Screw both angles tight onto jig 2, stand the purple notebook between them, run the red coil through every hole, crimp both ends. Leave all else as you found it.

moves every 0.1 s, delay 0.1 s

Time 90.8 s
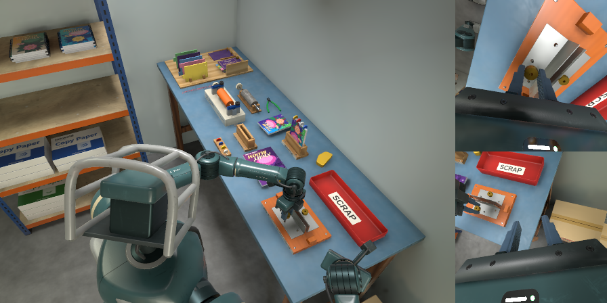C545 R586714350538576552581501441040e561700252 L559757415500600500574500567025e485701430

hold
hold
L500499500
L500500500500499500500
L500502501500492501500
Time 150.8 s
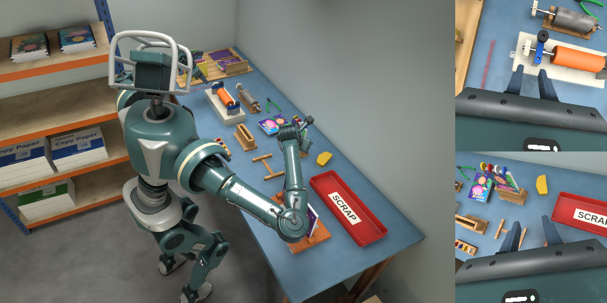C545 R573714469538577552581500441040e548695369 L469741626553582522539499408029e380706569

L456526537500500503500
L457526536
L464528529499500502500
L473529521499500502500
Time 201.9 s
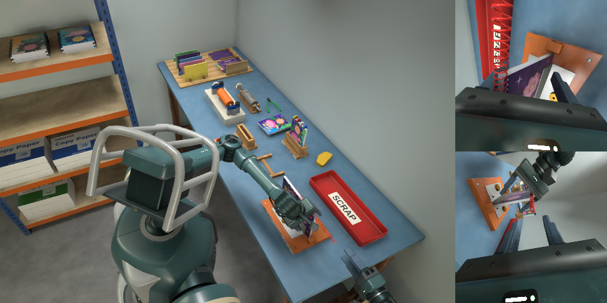C545 R593731367459501591491400497043e558709272 L578750406553582522424557469080e504701454

L491476491
L484470486
L483472486
L483482489
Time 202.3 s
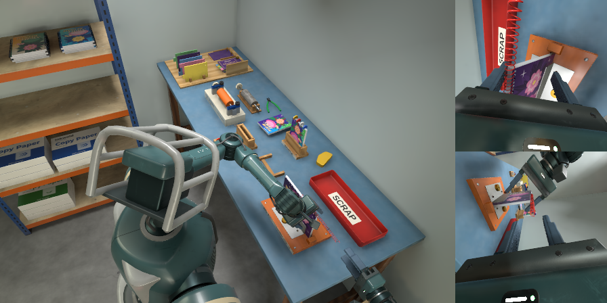C545 R593731367459501591491400497043e558709272 L574740402553582522424558469080e505697454

L486495494
L498512502
L511525510
L516532514
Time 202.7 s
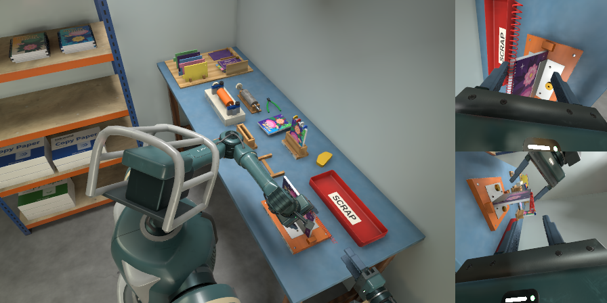C545 R593731367459501591491400497043e558709272 L571740401553582522425558469081e504698454

L516531514
L516520511
L514507507
L503489499
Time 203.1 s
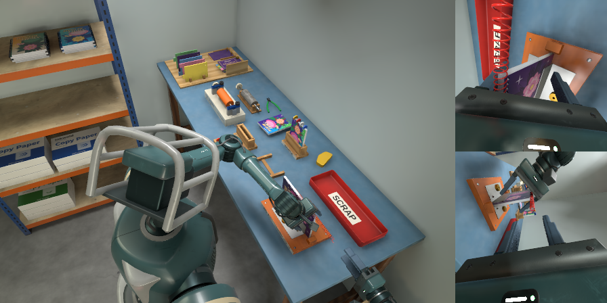C545 R593731367459501591491400497043e558709272 L578750406553582522424557469080e504701454

L490476491
L483470487
L483472487
L484483489
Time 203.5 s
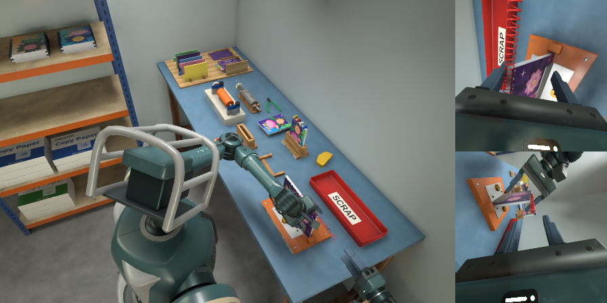C545 R593731367459501591491400497043e558709272 L574740403553582522424558469080e505697454

L487496493
L498512501
L510524510
L516532514
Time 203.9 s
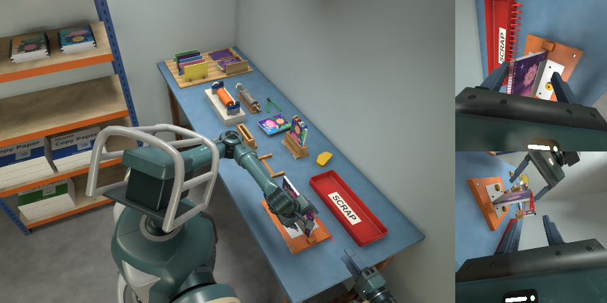C545 R593731367459501591491400497043e558709272 L571740401553581522425558469081e504698454

L517531514
L516520511
L513507507
L503489499
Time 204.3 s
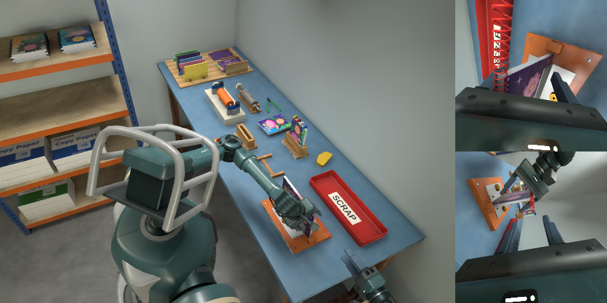C545 R593731367459501591491400497043e558709272 L578750406553582522424557469080e504701454

L490476491
L483470486
L483472487
L484483489
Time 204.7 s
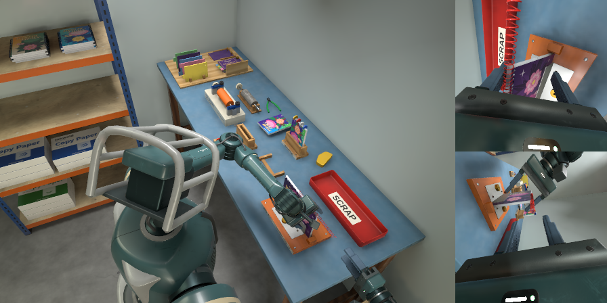C545 R593731367459501591491400497043e558709272 L574740402553582522424558469080e505697454

L487496493
L498512502
L510524510
L516532514
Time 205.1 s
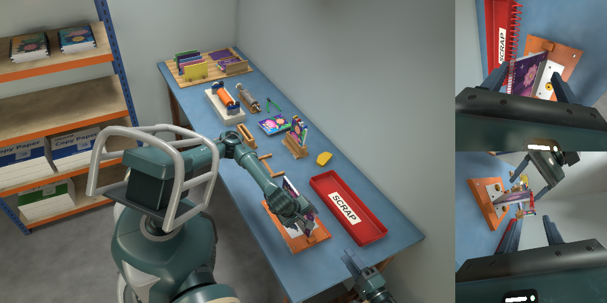C545 R593731366459501591491400497043e558709272 L571740401553582522425558469081e504698454

L517531514
L516520511
L513506507
L502489499
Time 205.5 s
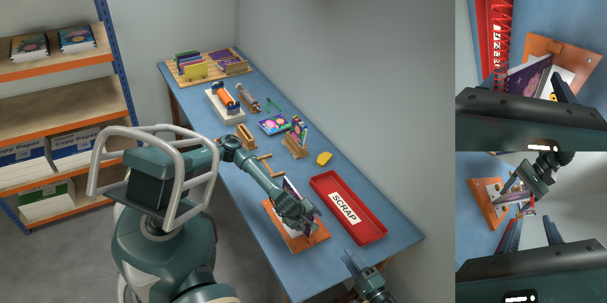C545 R593731367459501591491400497043e558709272 L578750406553582522424557469080e504701454

L492478492
L491483492
L496493497
hold
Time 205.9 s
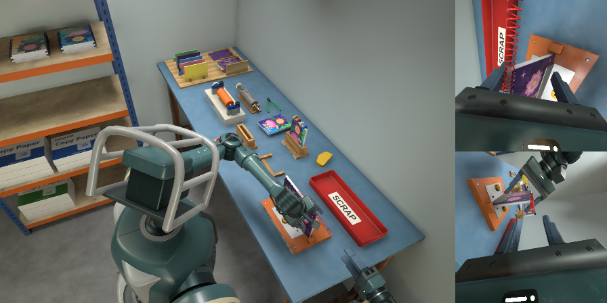C545 R593731366459501591491400497043e558709272 L576744404553582522424558469080e504699454

hold
R500499498501501493496 L493488495
R499498496502503486500 L486478489
R499497495502504482500 L484482488
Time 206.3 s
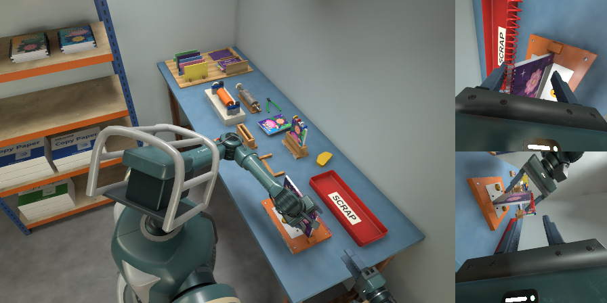C545 R593731366460502592484401496039e557709270 L574740403553582522424558469080e505697454

R499498495502503481500 L487495493
R500498495501503481500 L498512502
R500498495501503480500 L510525510
R500497495501502480500 L516531514
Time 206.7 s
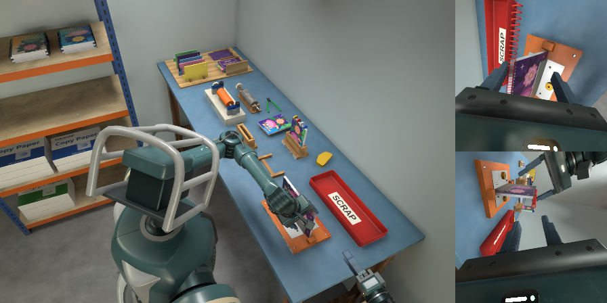C545 R593730364466510594458409495039e555707264 L571740401553582522425558469081e504698454

R499498495501502481500 L516530514
R499498494501502481500 L516520511
R499498494501501480500 L513507507
R499497494500501480500 L503489499
